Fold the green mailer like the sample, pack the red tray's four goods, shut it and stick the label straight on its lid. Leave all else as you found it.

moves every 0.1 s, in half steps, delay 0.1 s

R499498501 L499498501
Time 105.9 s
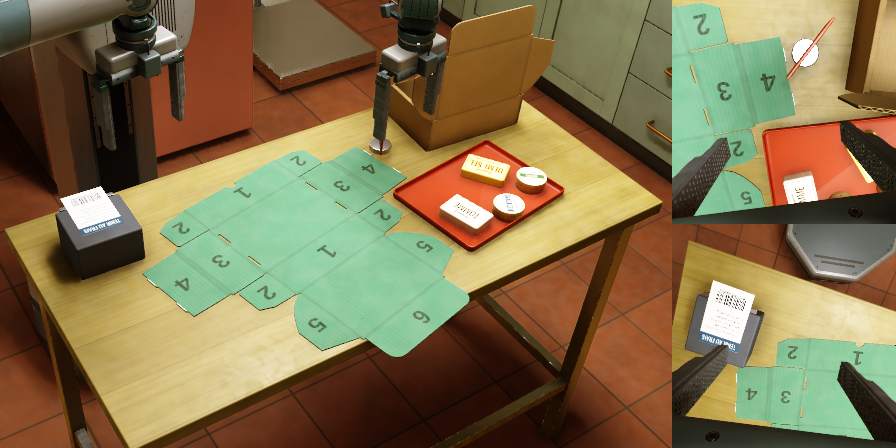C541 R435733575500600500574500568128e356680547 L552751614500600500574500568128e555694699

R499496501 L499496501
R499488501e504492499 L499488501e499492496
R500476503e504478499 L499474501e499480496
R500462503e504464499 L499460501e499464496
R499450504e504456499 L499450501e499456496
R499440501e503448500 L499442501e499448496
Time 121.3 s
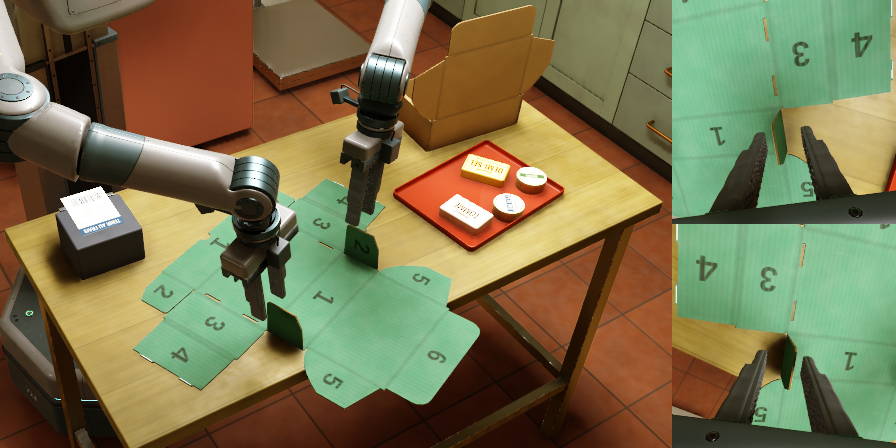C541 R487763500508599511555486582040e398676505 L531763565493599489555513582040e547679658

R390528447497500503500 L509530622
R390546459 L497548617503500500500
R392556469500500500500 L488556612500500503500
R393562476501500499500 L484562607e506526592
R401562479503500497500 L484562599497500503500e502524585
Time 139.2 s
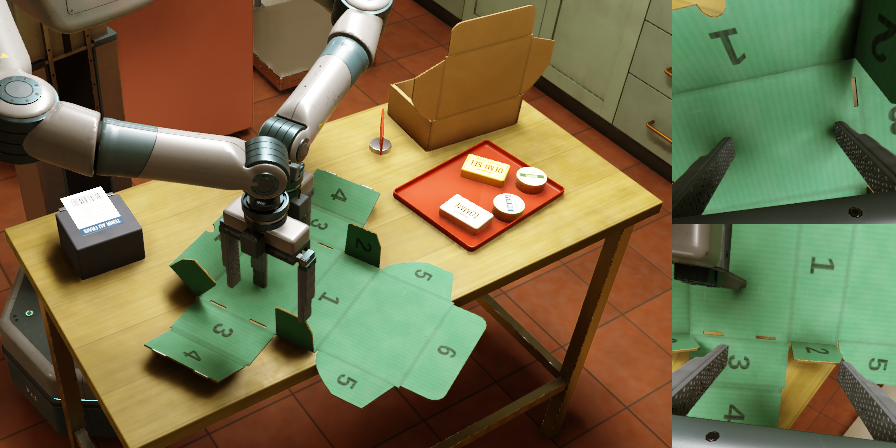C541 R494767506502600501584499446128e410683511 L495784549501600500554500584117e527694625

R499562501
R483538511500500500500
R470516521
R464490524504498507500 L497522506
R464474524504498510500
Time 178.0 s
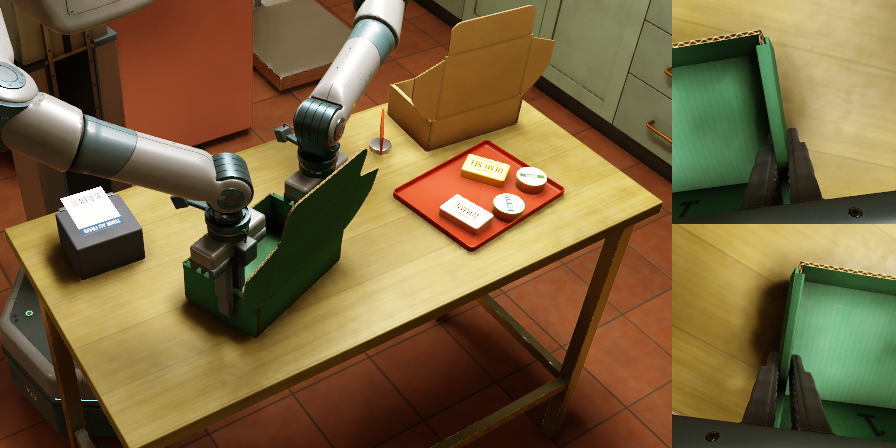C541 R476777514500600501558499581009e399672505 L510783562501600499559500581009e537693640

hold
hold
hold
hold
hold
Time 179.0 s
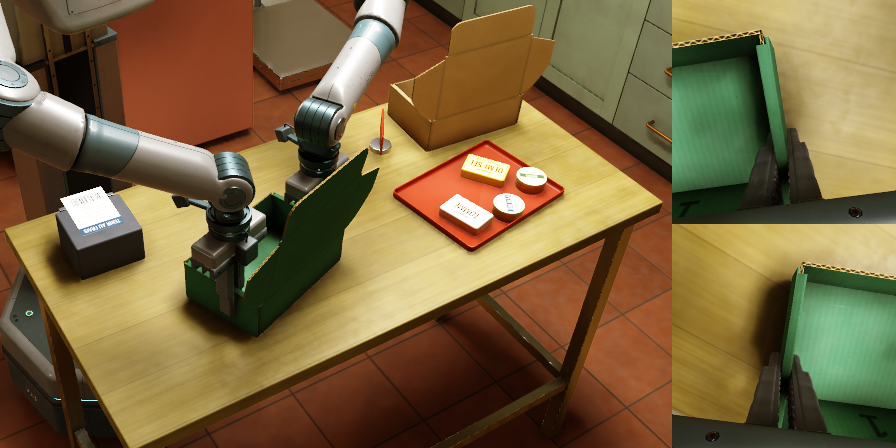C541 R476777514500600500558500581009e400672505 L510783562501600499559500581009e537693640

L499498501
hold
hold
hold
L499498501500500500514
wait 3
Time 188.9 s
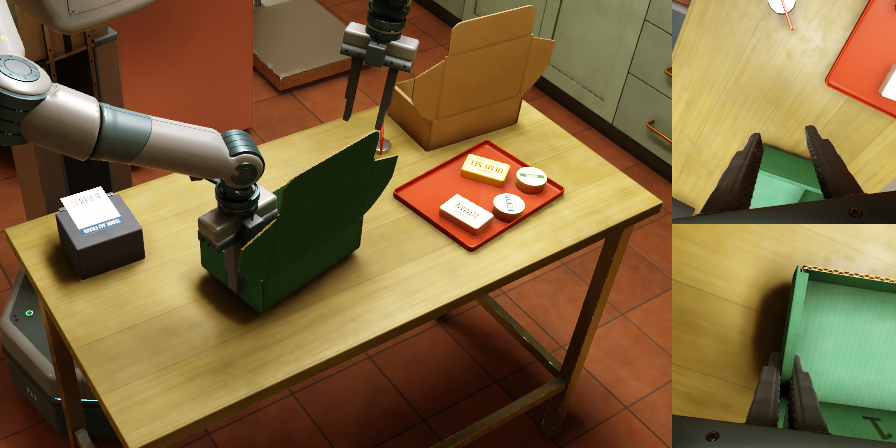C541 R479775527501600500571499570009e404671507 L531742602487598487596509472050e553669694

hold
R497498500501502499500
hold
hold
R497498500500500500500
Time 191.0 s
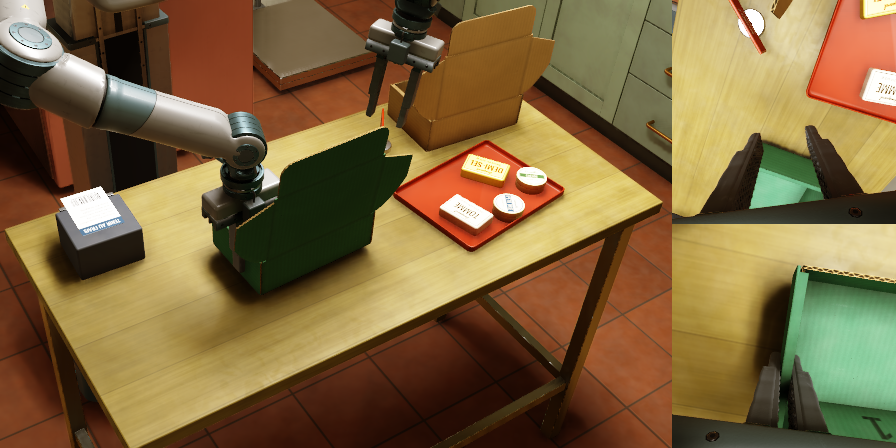C541 R480775540500600500583499556009e403671534 L544742605485598490589509456050e582669692

B495563456
L497498501 B496560458
B496555462
B496548468
B496538474
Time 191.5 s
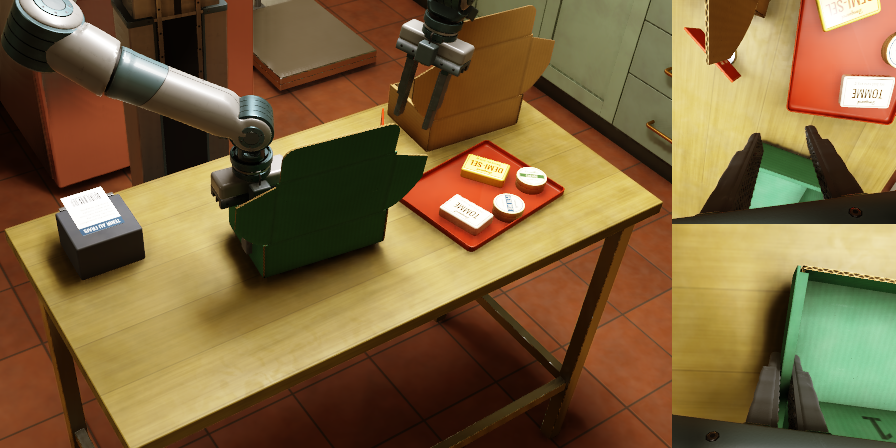C541 R483775551500600500590500543009e405671556 L556742606484598493582509443050e607669685

B498527481
B499516488
hold
hold
hold
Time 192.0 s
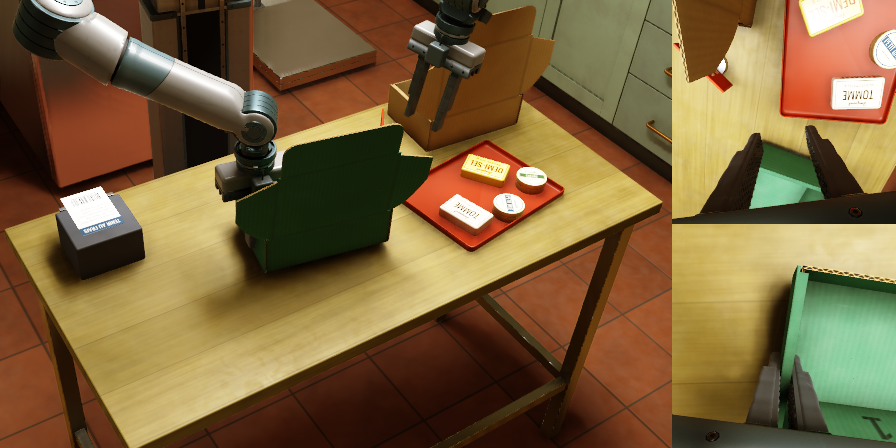C541 R483776553500600500592499539009e406671562 L559742605484598493579509440050e613669682

hold
hold
hold
hold
hold
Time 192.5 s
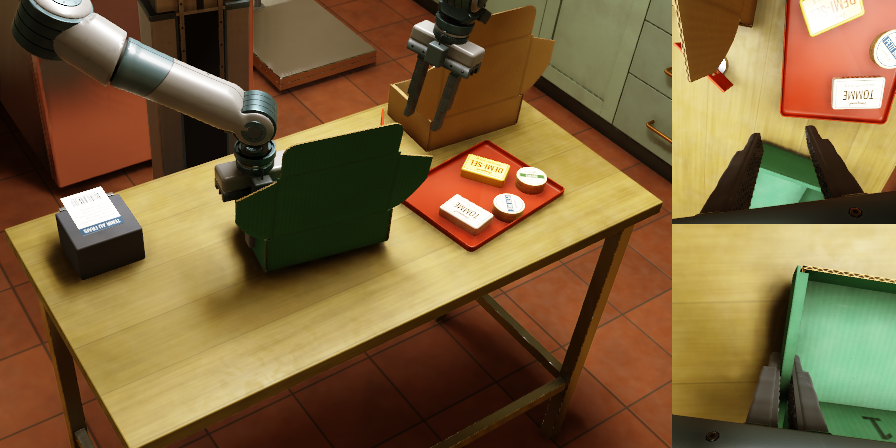C541 R484775554500600500592500539009e406671562 L559742605484598493579509440050e613669683

R490506498
R482514496500502500500
R482520496
R490520498 L501500503500498500503
R496514500 L520508505503484499500
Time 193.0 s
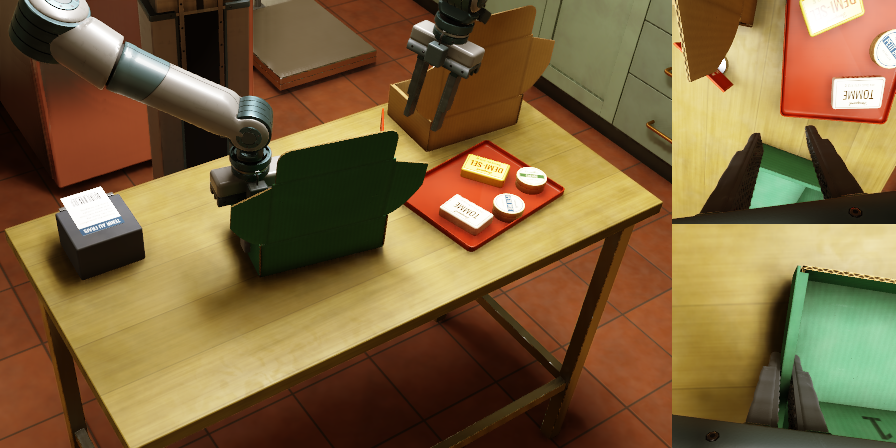C541 R481779553500600500592500539009e405673562 L559742605484598493579509440053e613669683

R499506502498500499519 L543516507503470497503
R495498502 L560522508503460497500
R495488502 L566524510503456497503
R494454499 L566526511506456496500
R496424500 L566524511506454496503
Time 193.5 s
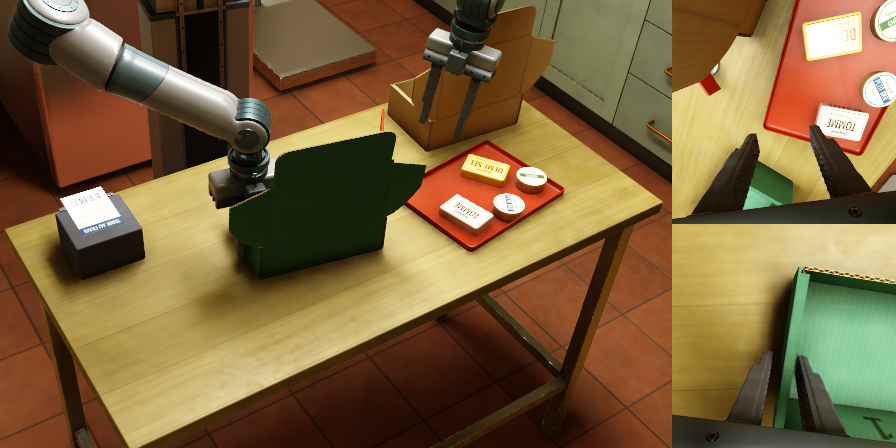C541 R481777552500600500592500539028e404672562 L571747607487599492593509465059e614671689

R496402500 L564524510506456496500
R492398503502504501503 L564524510506454496503
R480408504503514499500 L564526510506456496500e502504510
R469426505505526498503 L564526510504456495500e502502510
R455450508506536496500 L566524510504456495500
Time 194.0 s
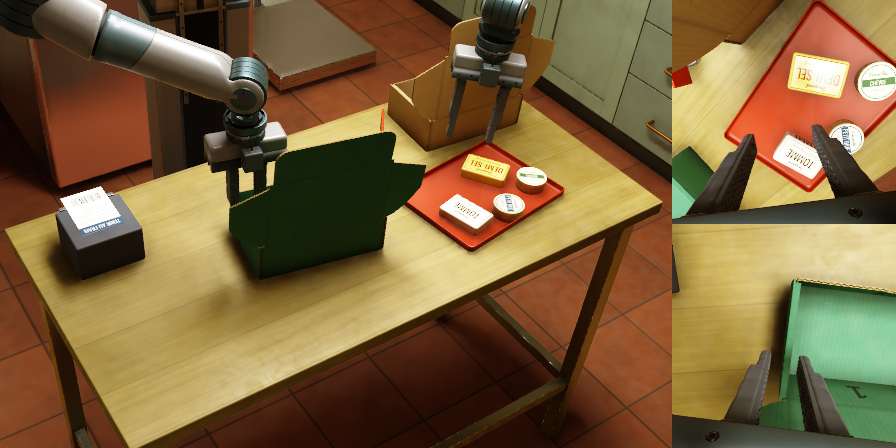C541 R478757553501600500595499532033e397661561 L586753608492599494600508499065e615672693

R450468508506540496503e447480504 L563522511504454495506
R447478509506542496500 L563524511506454496500
R448484507506542496503 L563526511506456496500
R449486510507544494500 L566526510506456496500
R450484508507542494503 L566526510504456495505
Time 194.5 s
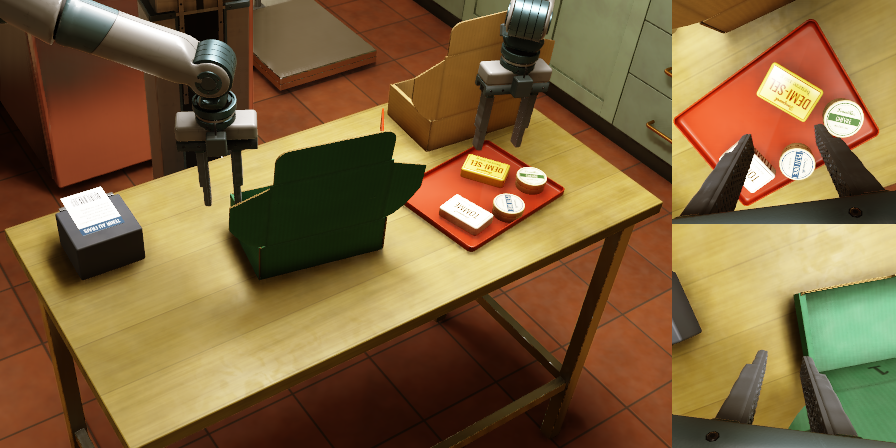C541 R468752554505600504600495500039e384657563 L600759611496600496594505533071e616674696

R449484510506542496500 L564524510504456495500
R448484507506542496500 L563524511504456495503
R450484508506542496500 L563524511506456496500
R448484507507542494505 L561522511504458495500
R450484508507542494500e438494520 L541514508503470497500
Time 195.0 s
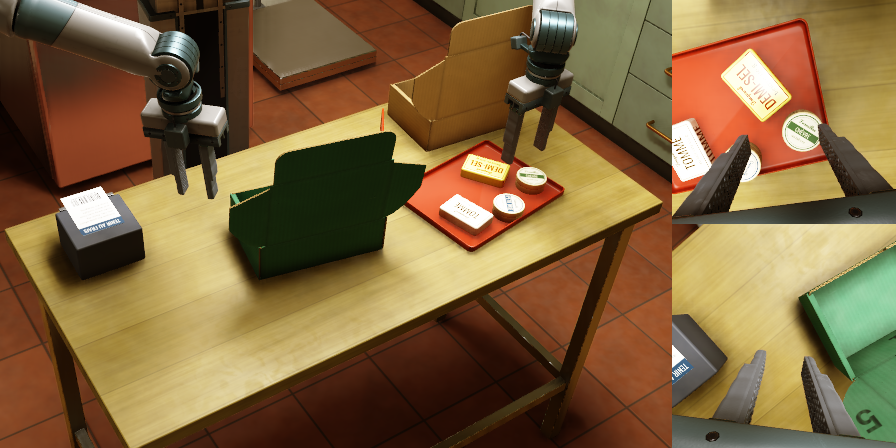C541 R457749556511599506594492468047e369657566 L615765613499600500578501563079e616676696

R448484507506542496503 L520506505
R448484507506542496500
R452486509506540496500
R466490506505528498500
R483494503503514499500
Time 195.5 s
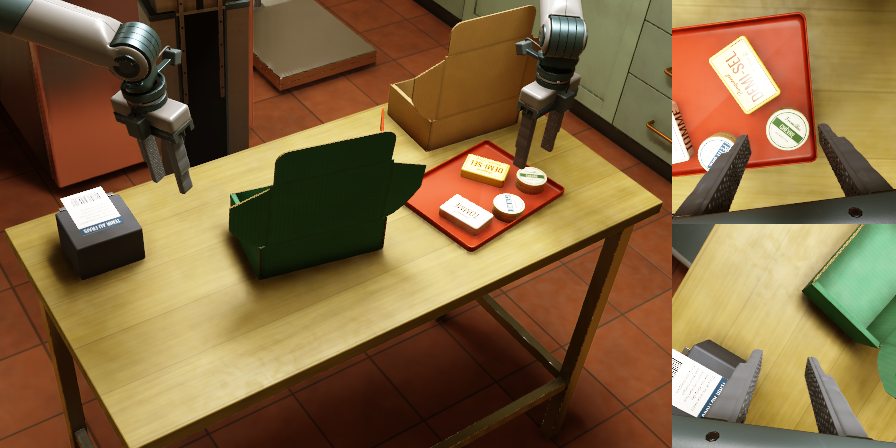C541 R447746557516599507580491441050e356656572 L618766613500600500573500568079e615676696

hold
hold
hold
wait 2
R497498503
R496498505 L499496502
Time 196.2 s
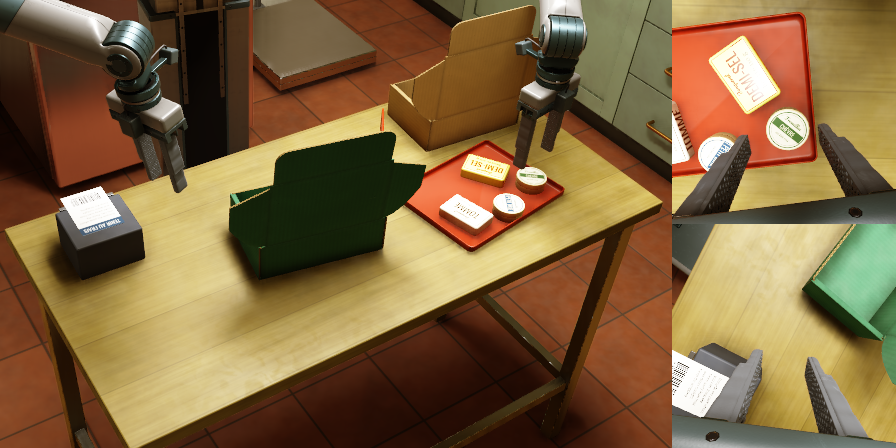C541 R446745557516599507579491439050e355656572 L618766613500600500574500568079e615676696

hold
hold
hold
Le499496493
Le500482491
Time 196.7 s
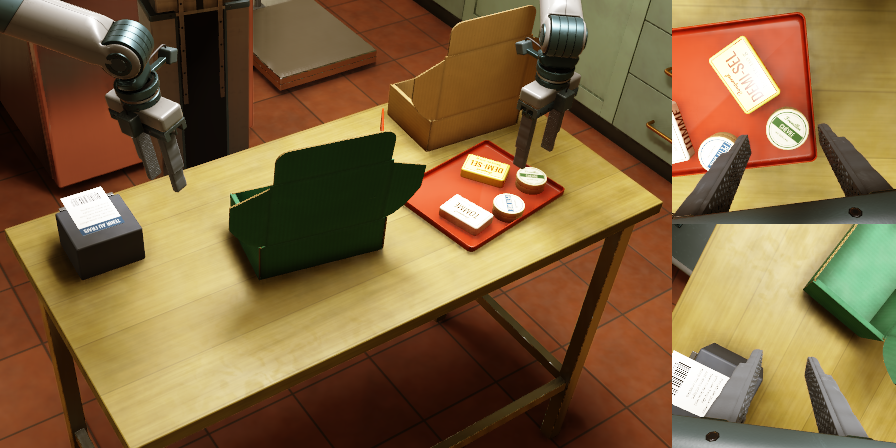C541 R446745557516599507579491439050e355656572 L618766613500600500574500568079e615676696

L497498501e500468487
Le498456479
Le497448477
Le497448477
Re505504498 Le496452476
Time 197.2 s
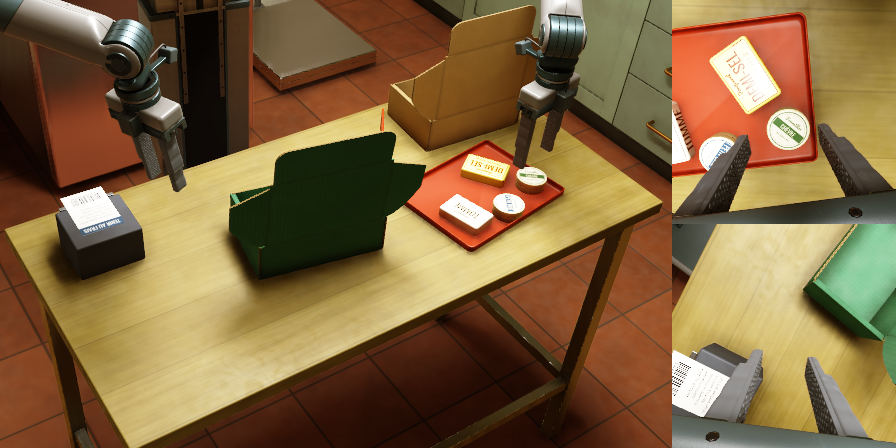C541 R446746557516599507579492439050e355656572 L618766613500600500574500568079e615667693

Le492450470
Le490446465
L498496504e489450471
Le487452465
Le485454465
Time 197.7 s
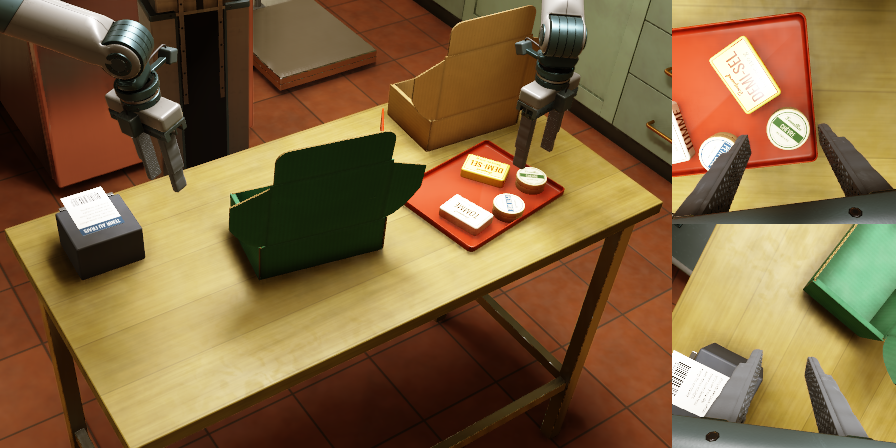C541 R446745557516599507579491439050e355656572 L618766613500600500574500568079e614656688

Le483452461
Le481454460
Le482462463
hold
hold
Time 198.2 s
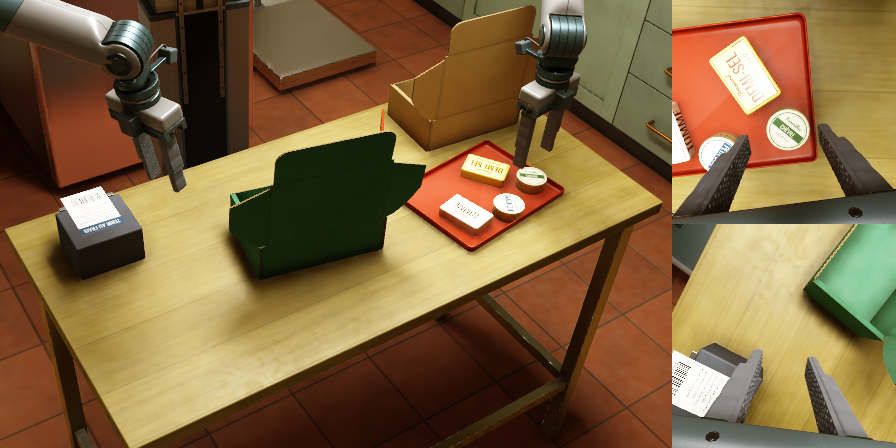C541 R446745557516599507579491439050e355656572 L617766613500600500574500568079e611646681

hold
R499498502
hold
hold
L505534498500500500497e504544495
L511566496e509582495
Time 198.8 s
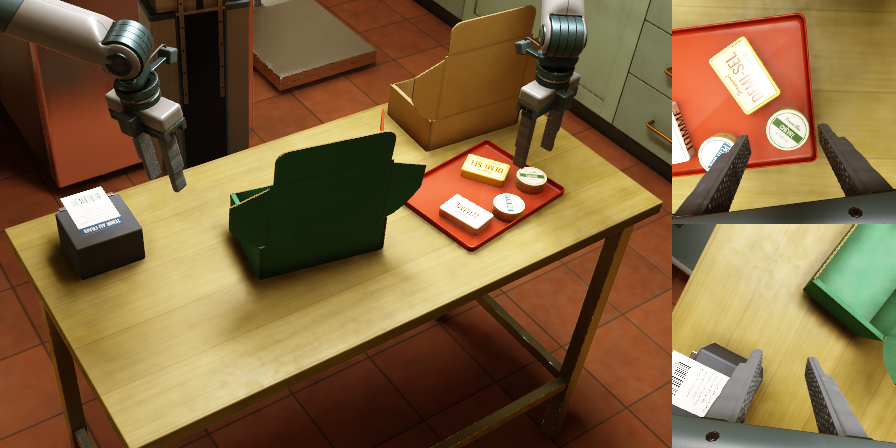C541 R446745557516599507579491439050e355656572 L618766613500600500574500568078e611648681

L512582499500500500497e509596495
L508568502e505576498
L503544503498500499497e503550499
L498522504e503536503
Le501520503
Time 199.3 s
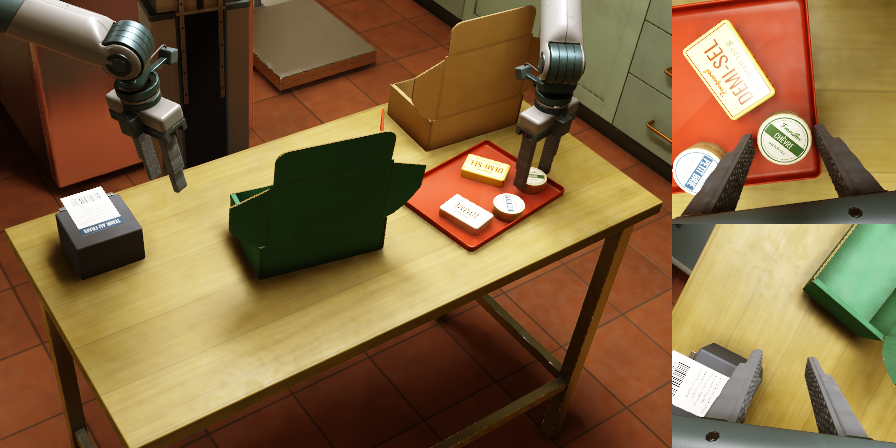C541 R446745557516599507579491439050e355656572 L620780613500600501574500568070e612662681

hold
hold
L497498501500500500497
hold
L497498501500500500497
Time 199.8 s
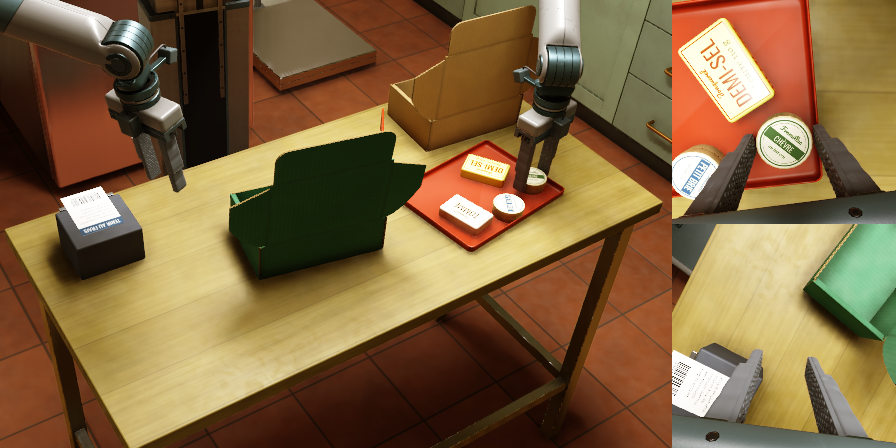C541 R446745557516599507579491439050e355656572 L619781613500600500574500568067e612663682

hold
L499498502500500500497
hold
L499498502500500500497
hold
L499496502
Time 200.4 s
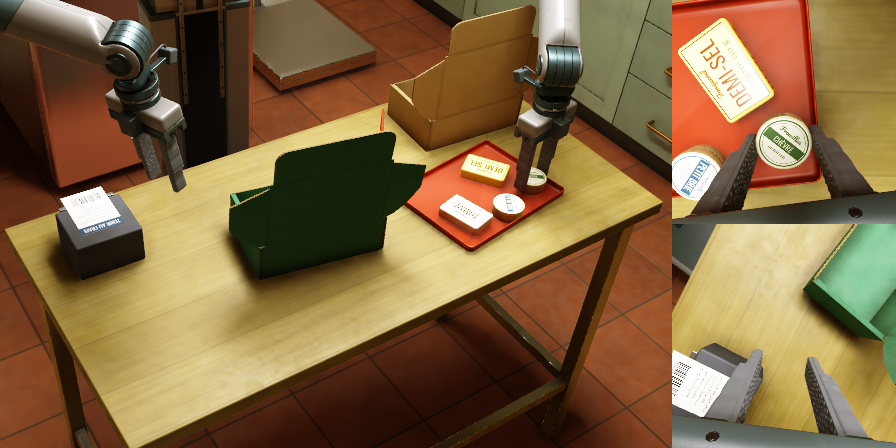C541 R446745557516599507579491439050e355656572 L619781613500600501574500568060e612663682

L497488501
L497474501e503500508
L497450501e508500526
L499436502e510502531
L499446502e507502523
hold
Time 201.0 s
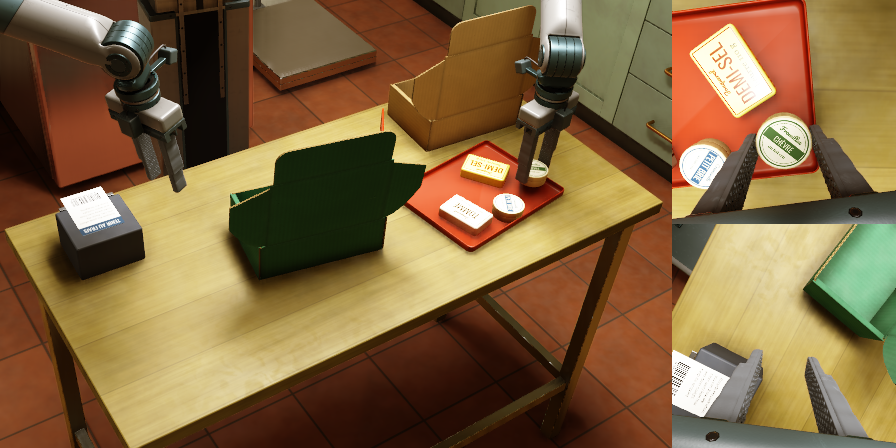C541 R446745557516599507579491439050e355656572 L619773613500600500574500568060e614663687

hold
hold
hold
L461484484498502499500
L422472464498506499500
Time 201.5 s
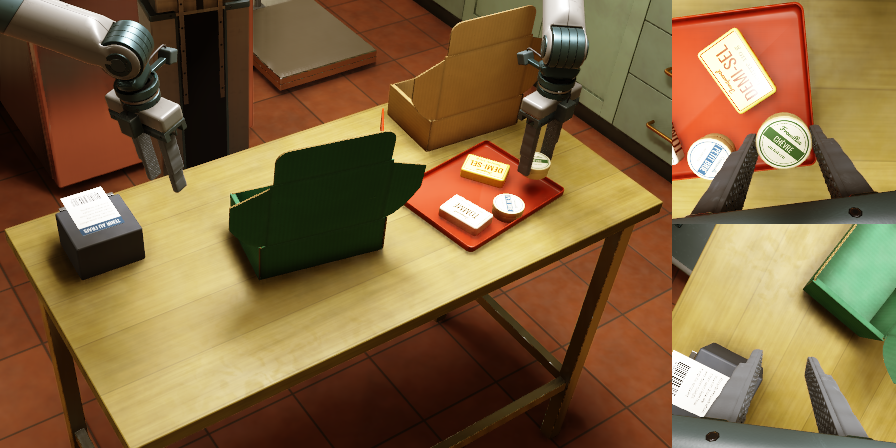C541 R446746557516599507579492439050e355656572 L619771613500600501574500568060e614663688

L391462450500508500500e481476445
L384462446500510500500e476476432
L386462447500510500500e474474433
L386464447500510500500
L387464448500510500500
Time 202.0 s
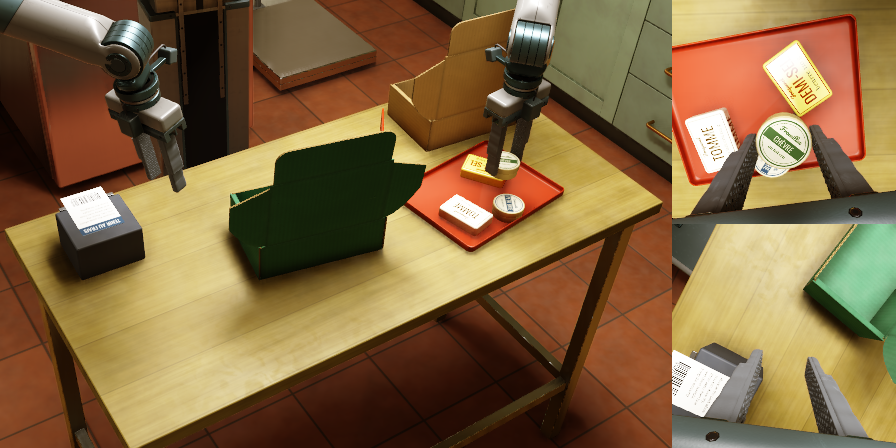C541 R446746557516599507579491439050e355656572 L596764601501600500578500563060e610657675

L386466447500510500500
L386470447499508502500e459488422
L383476448501508503500e451484416
L382480445499510502500
L382484445500510500500
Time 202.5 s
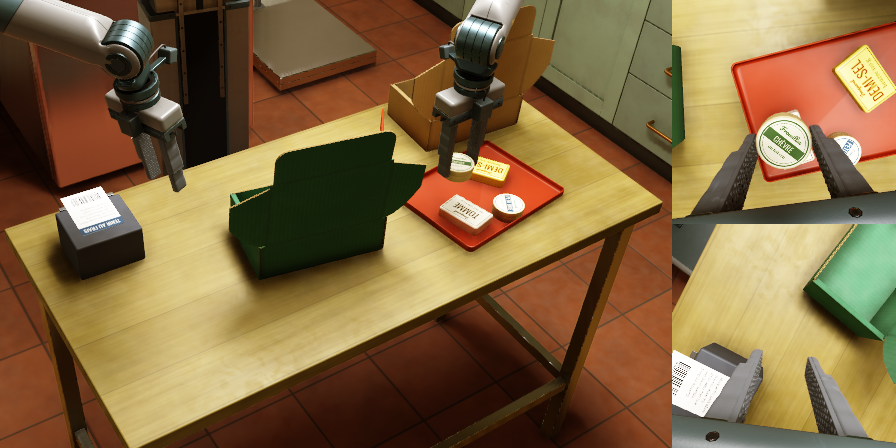C541 R446745557516599507579491439050e355656572 L571757589500600500582500557060e600653658

L382488445500510500500
L384492446500510500500e433506416
L384496446499510502500e427508415
L384498446499510502500e424506421
L384498446499508502500e416508419
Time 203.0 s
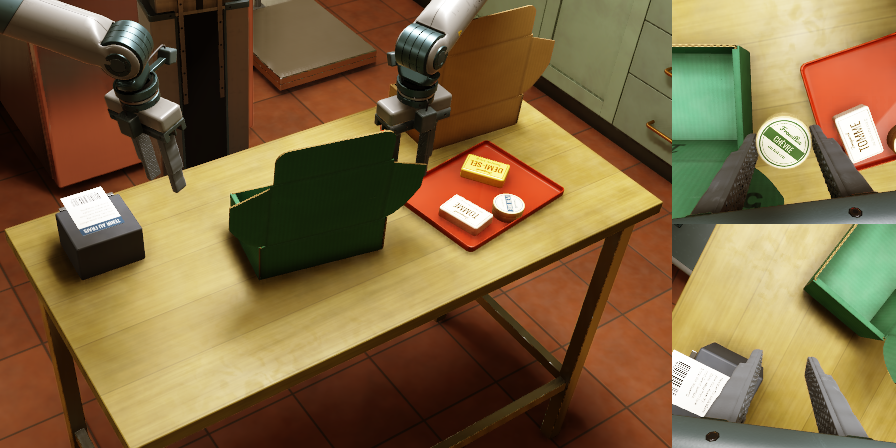C541 R446746557516599507579491439050e355656572 L545756577500600501586499550060e586653640

L382496445498508499500
L384496446498510499500
L384498446498510499500
L384498446499510502500
L384500446499508502500e396522439
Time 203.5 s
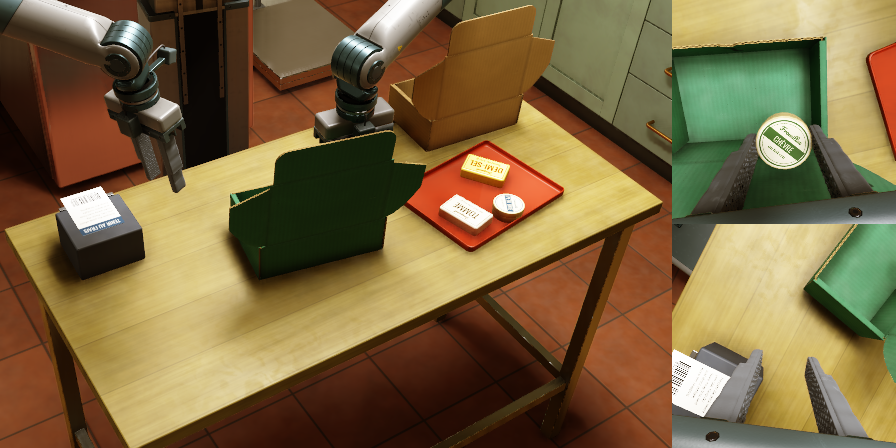C541 R445746557516598507579491439050e355656572 L519756564501600501590499544060e566656624

L389508449499508502500e394522444
L399520456497508501500e399532451
L430546470
L463570485497504501500
L488582497
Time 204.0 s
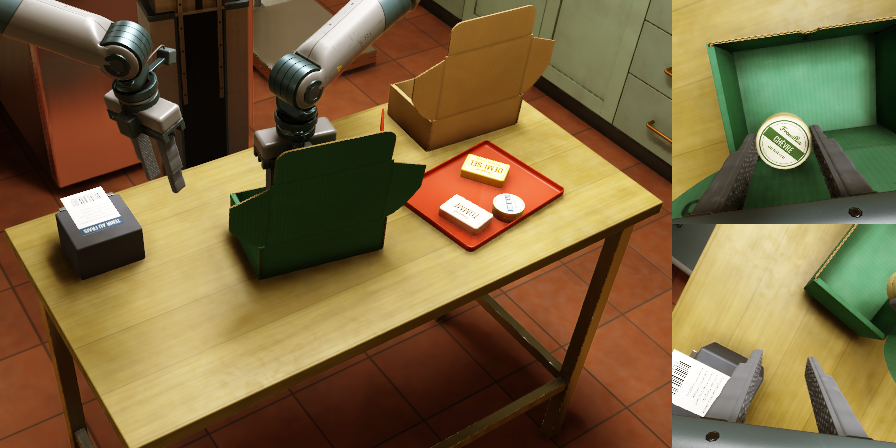C541 R445746557516598507579491439050e355656572 L498761554500600501592500539060e547664615

L500580500
L501570503
L501558503e480544495
L500544504e482530496
L501532503
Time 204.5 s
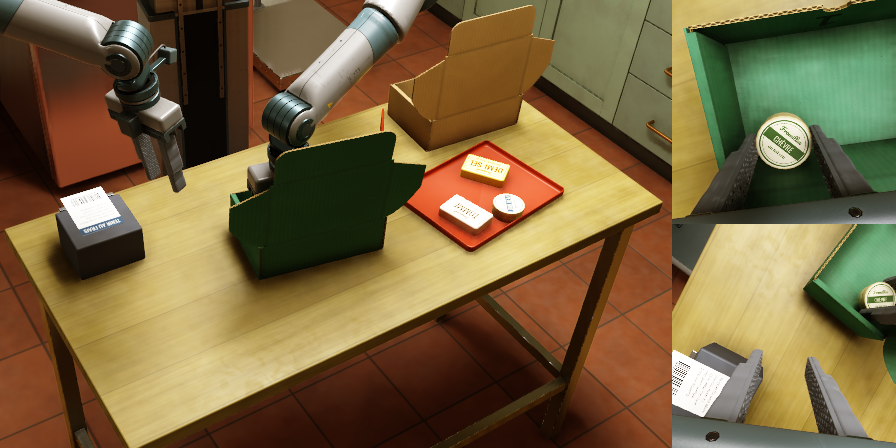C541 R446745557516598507579491439050e355656572 L497778553500600500592500539060e544674615

hold
L501508503
hold
L501498503
hold
L501498503500500500508
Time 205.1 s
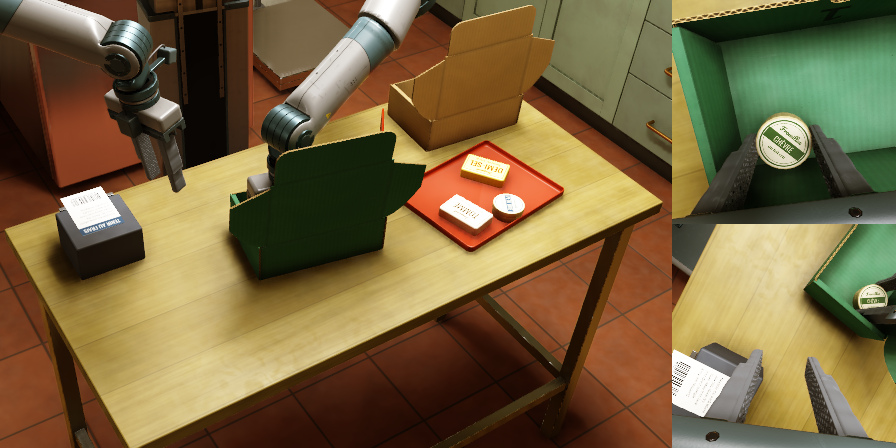C541 R446746557516598507579491439050e355656572 L497781553500600500592500539060e544676615

hold
L501494503
L501478503
L501456503
L501426503
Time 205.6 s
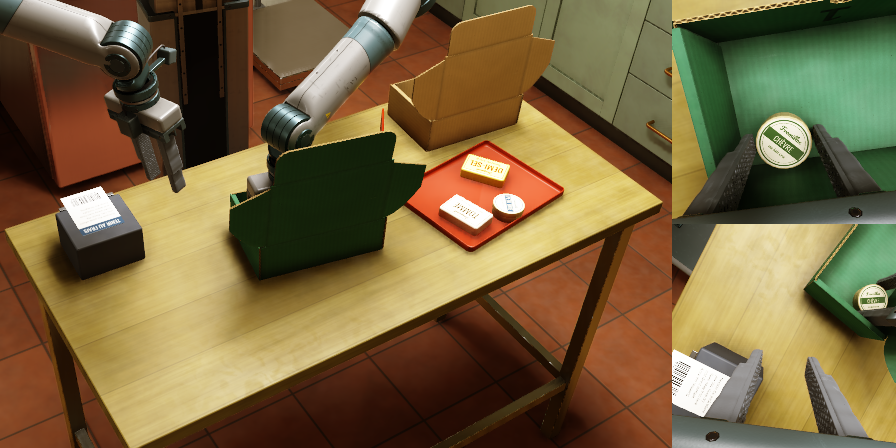C541 R446746557516598507579491439050e355656572 L497779553500600500592500539068e544674615

L502402505
Re505502498 L516388509500502500500e525428507
L533394520500506500503
L562424533500512500500
L591458546500516500500
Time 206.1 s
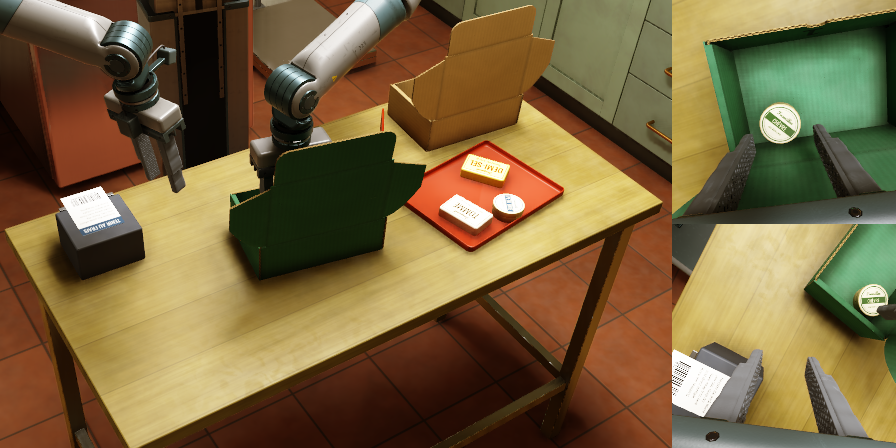C541 R445746557516598507579491439050e355656572 L500759555500600499593500537071e553659618

L609486555502520501500e595486548
L615496557502522501500e591488551
L612500558503522499500
L612500558501522498503
L612500558500520500500
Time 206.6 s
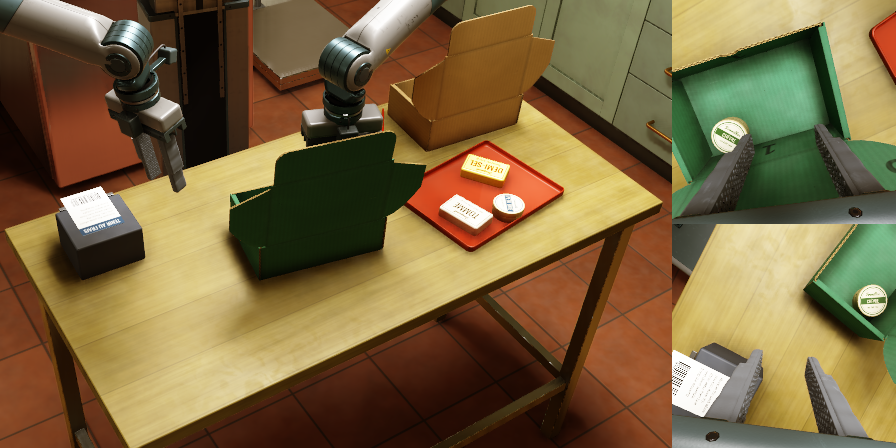C541 R446746557516598507579491439050e355655572 L524756566500600500598500522074e574656630

L614498559500520500500e581496568
L614500559500522500500e576496570
L613500556501522498503e570498572
L613502556501522498500e566502572
L614502555501522498500e562504575
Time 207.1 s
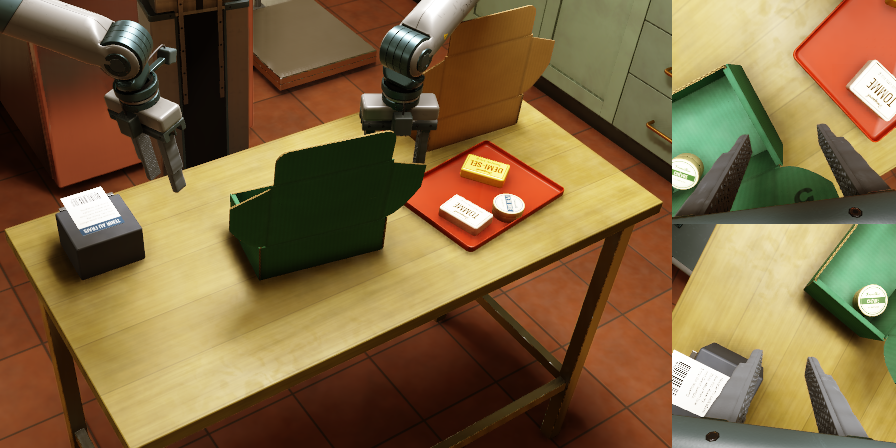C541 R446746557516598507579491439050e355655572 L549756578500600499600500505077e592655647

L616506549500522500500e554508569
L619510544500522500500e549514567
L620514536500522500500e542520561
L620520531501522498503e534524551
L619526524501522498500e525526540
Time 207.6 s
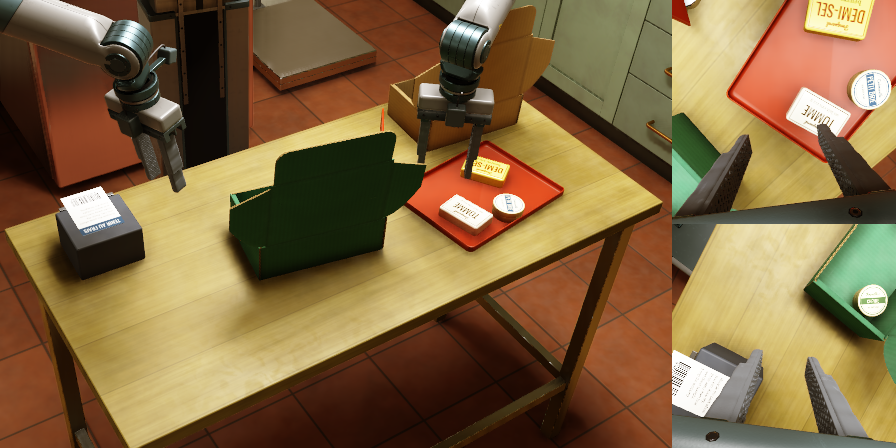C541 R446745557516598507579491439050e355655572 L575758588500600499599500488077e604657663

L620530518501520498500e519528531
L620532511500520500500e514534522
L613530508500520500500e509532515
L578522507
L538510504499508497500
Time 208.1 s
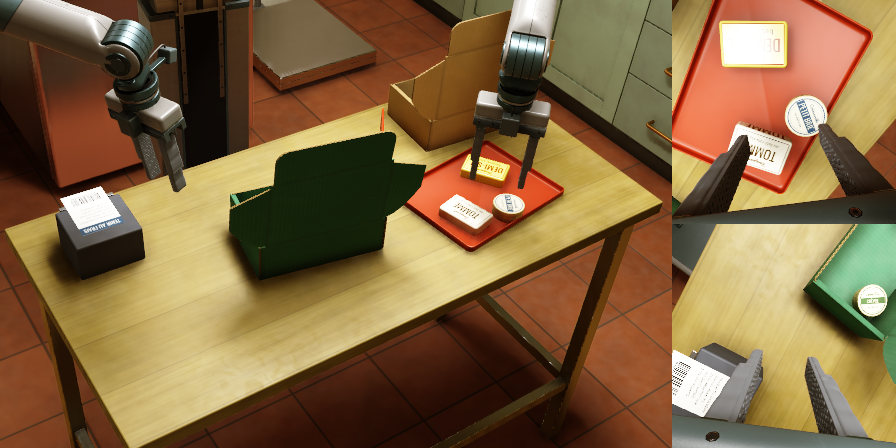C541 R446745557516599507579491439050e355655572 L601765591499600500596501472080e607663669

hold
hold
hold
L503534497500500500497
L508568493
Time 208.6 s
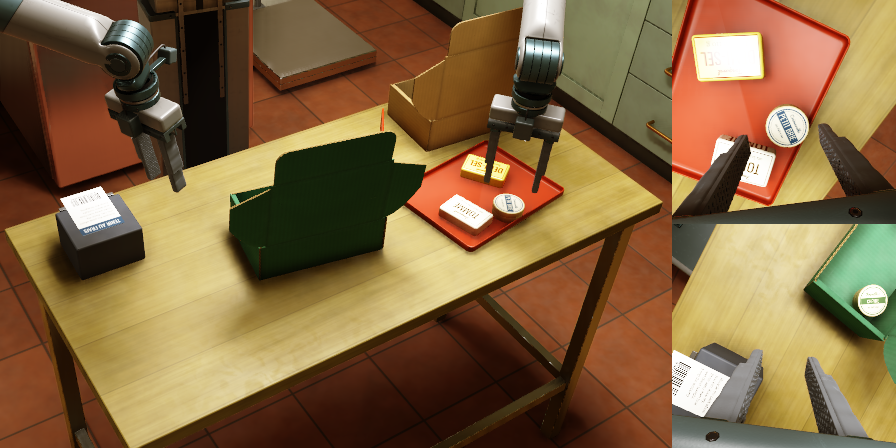C541 R446745557516599507579491439050e355655572 L603766591501600500596499470080e607664669

L509582495500500500497
L503568497
L500542500498500499497
L499522502
L499506502498500499497e494502489
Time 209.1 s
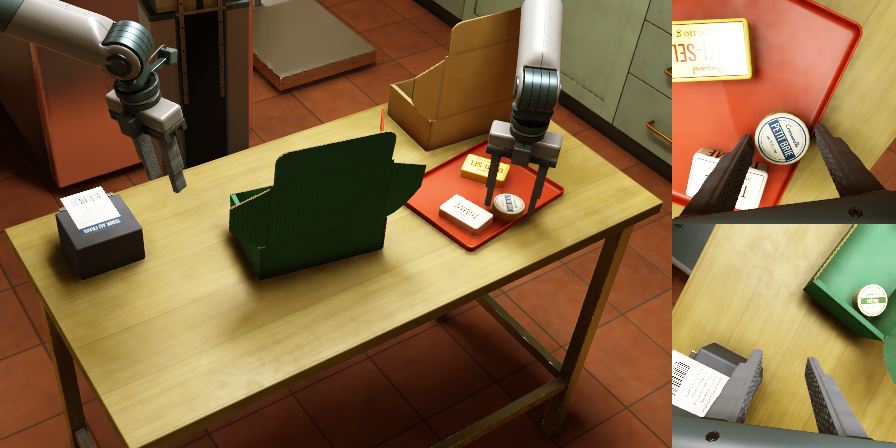C541 R446746557516599507579492439050e355655572 L605781590500600500595500470072e605673666

Le495500491
hold
L498500504500500500497
hold
L498500504500500500497
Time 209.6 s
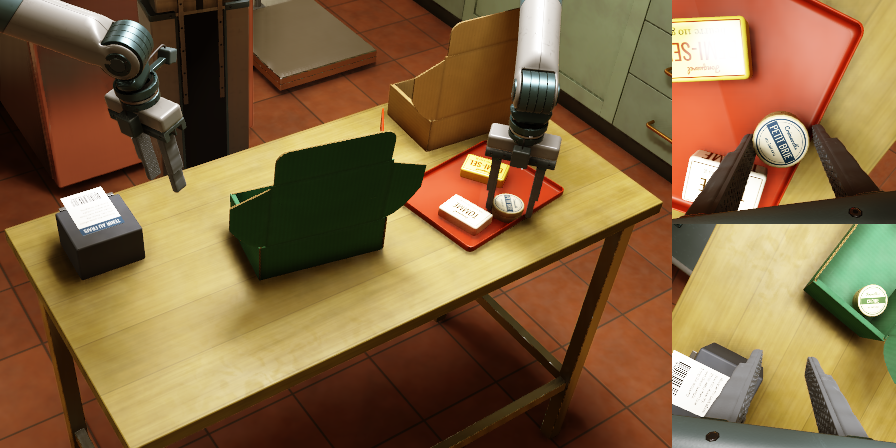C541 R446745557516599507579491439050e355655572 L605781590501600499595499470066e605672665

hold
L498500504501500503497
hold
L499500502500498500497
L499500502500498500500
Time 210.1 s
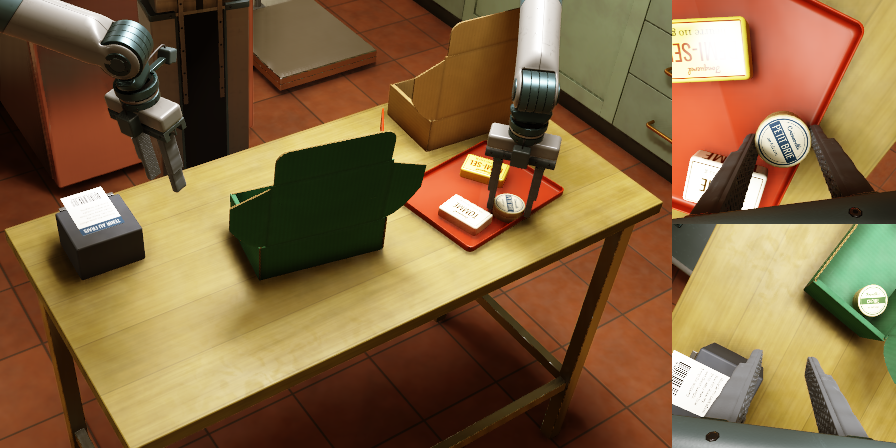C541 R446745557516599507579491439050e355655572 L605781590500600500595500470060e605672665

L499498502500500500497
L499490502
L499476502
L499452502
L499434502
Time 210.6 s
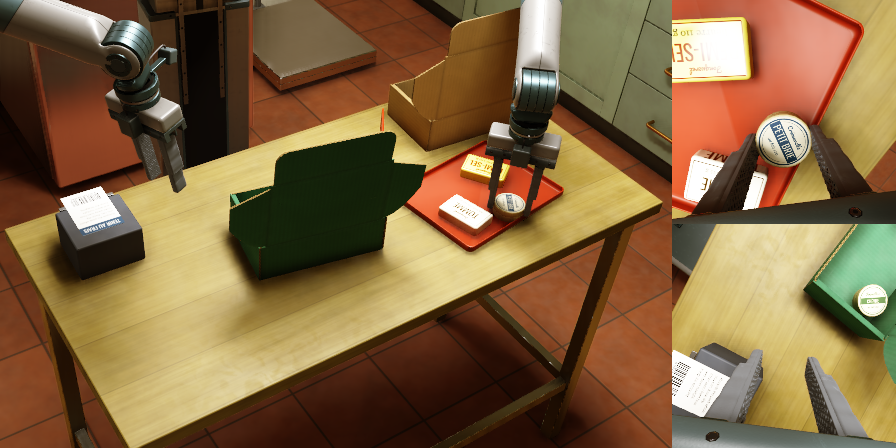C541 R446746557516599507579492439050e355655572 L605779590500600500595500470059e606670666

L499446502
L499468502
hold
hold
hold
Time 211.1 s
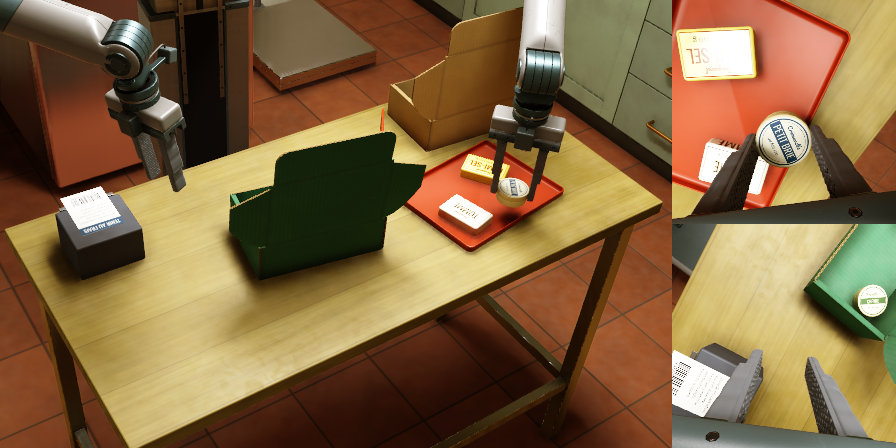C541 R446745557516599507579491439050e355655572 L605771590500600500596500470059e607667668

hold
hold
L457480502500492500500e495482487
L415462503500484500500
L384446499500478500500
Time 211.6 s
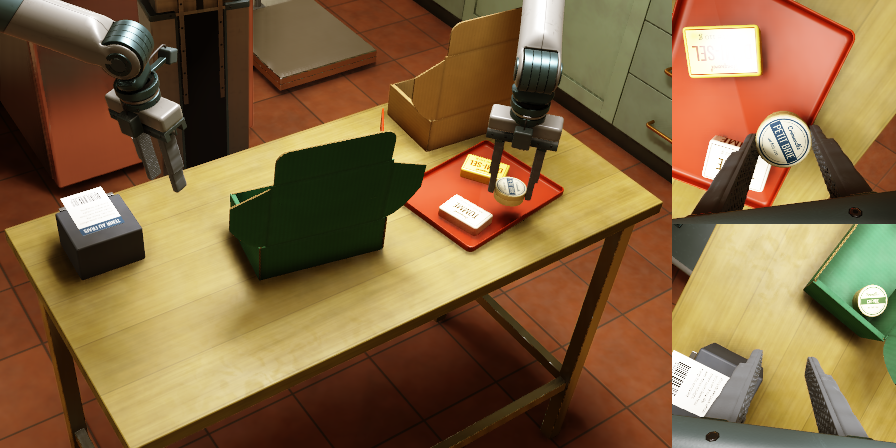C541 R446745557516599507579492439050e355655572 L599769590500600499597500474059e606664667

L375446499500478500500
L374452497502478501500e477464463
L374458492502478501500
L371466489502476501500
L371472484500476500500
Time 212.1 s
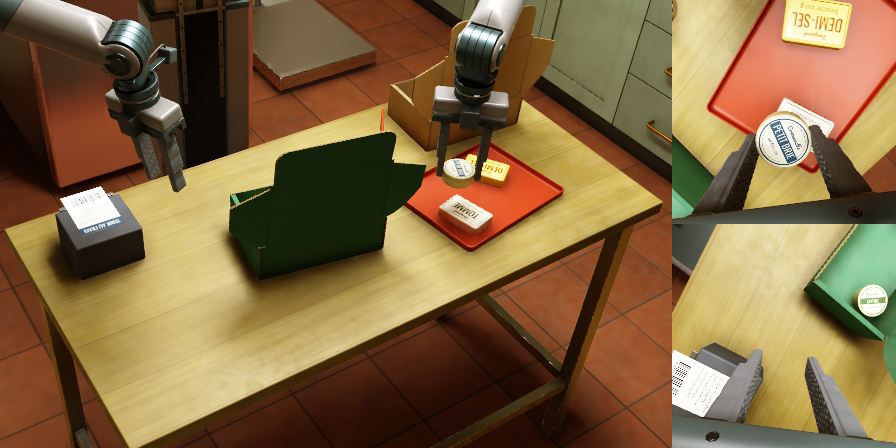C541 R446745557516599507579491439050e355655572 L571759588501600500600499492059e602656660

L371480480499476502500e450486431
L370486477499478502500
L369492473499478502500
L370496471500478500500
L371498469500478500500e421502417
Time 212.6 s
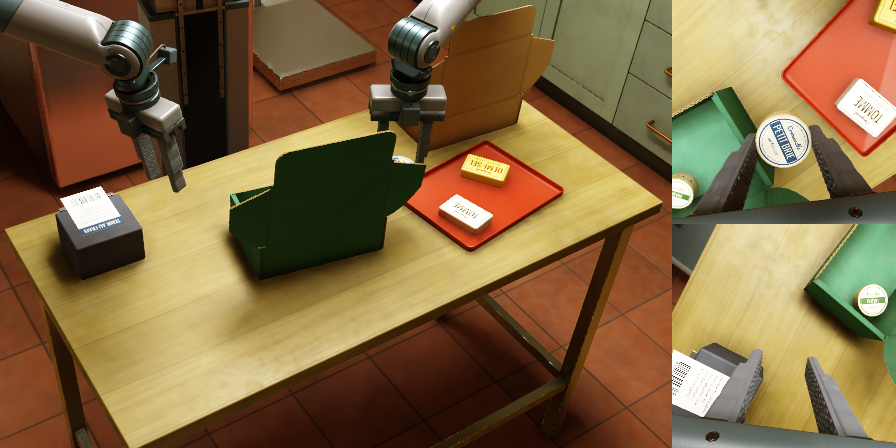C541 R446746557516599507579491439050e355655572 L542756582501600500600499509059e590654644

L371498469499478502500e416500419
L371498469499478502500
L370498471499478502500
L373498470499478502500
L373500470499478502500e402514435
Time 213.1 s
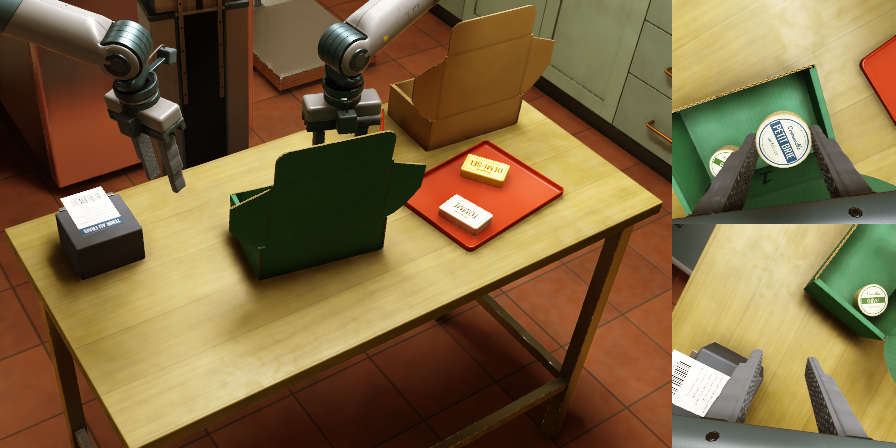C541 R446746557516598507579491439050e355655572 L514756575501600500596499526059e571654628

L377506472500478500500e400516440
L385516473500480500500e400524445
L416542481499486502500e425540461
L452568489497492501500
L483586499
